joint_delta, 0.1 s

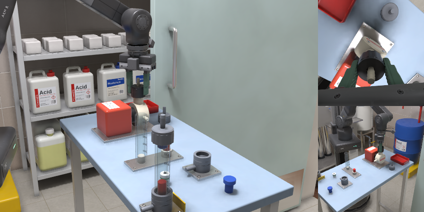R joints -21 38 82 0 59 143, 575 130 137, 0 0 -100, 84 -54 0, 46. Torso joints 502. Camera 419 -1001 470, 19 93 -32, 98 -19 1

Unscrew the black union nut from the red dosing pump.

R500500499500501223490
